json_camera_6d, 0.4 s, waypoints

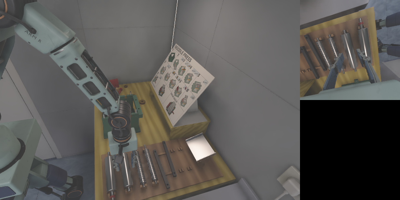R -102 264 659, -4 79 62, -96 14 -24, 51. Base. Camera 700, 4 -79 -62
{"arm": {"position": [-0.102, 0.264, 0.659], "rotation": [0.271, 0.602, -0.751, -0.962, 0.138, -0.236], "gripper": 0.051}, "base": [0.000, 0.000, 0.000]}

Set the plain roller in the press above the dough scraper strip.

{"arm": {"position": [-0.103, 0.292, 0.680], "rotation": [0.270, 0.602, -0.751, -0.962, 0.137, -0.236], "gripper": 0.051}, "base": [0.000, 0.000, 0.000]}
